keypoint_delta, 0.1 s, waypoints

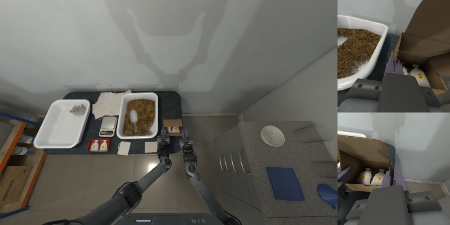R 122 846 218, -4 37 93, 95 -27 15, 16. L -42 896 254, -3 26 97, 100 -2 3, 5. Base. Head 0 66. Camera 993, 0 91 41, 100 0 0

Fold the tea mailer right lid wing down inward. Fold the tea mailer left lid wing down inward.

R512476509499516492495508498 L501498501494503500504503500 B500500500 E501500
